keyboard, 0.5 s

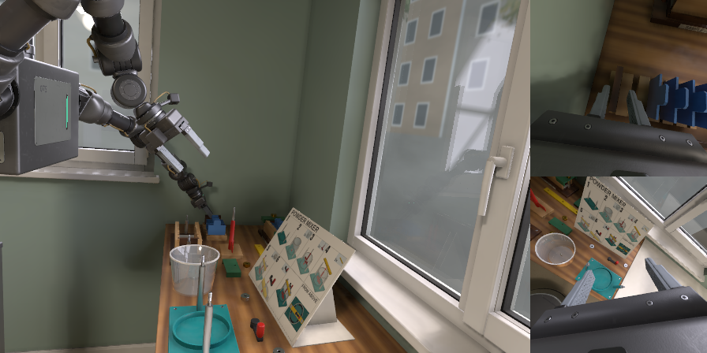R -173 117 854, 66 70 26, 72 -50 -48, 90. L -230 504 1716, 56 79 24, 26 11 -96, 31. Base. Camera 580, 2 16 99, 100 -10 0

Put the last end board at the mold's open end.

L> d6 f8 w2
